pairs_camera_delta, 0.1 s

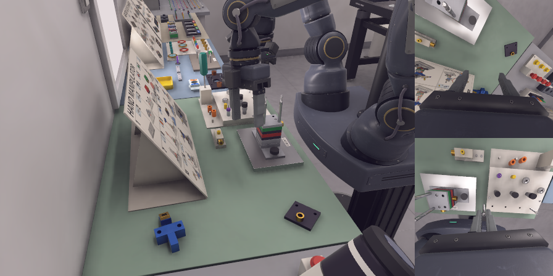R 157 -171 932, 5 82 57, -31 -53 79, 9. L 90 -46 694, 9 93 35, 54 25 -81, 69. Base. Camera 1323, -4 -83 -56

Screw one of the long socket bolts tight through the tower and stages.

R: position x=-3 y=+19 z=-53 rotation rx=-1.0 ry=-19.4 rz=-13.2 grip=-9 | L: position x=-38 y=+45 z=-16 rotation rx=+4.5 ry=+20.2 rz=+9.0 | base forward=+0 left=+0 turn_left=+0.0
